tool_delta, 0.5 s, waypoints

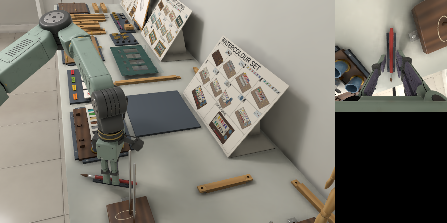R -112 629 562, 0 100 0, -14 0 -99, 26. Base. Camera 667, 4 58 81, 100 -7 0

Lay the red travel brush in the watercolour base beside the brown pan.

R500500511500500500500 B500500500
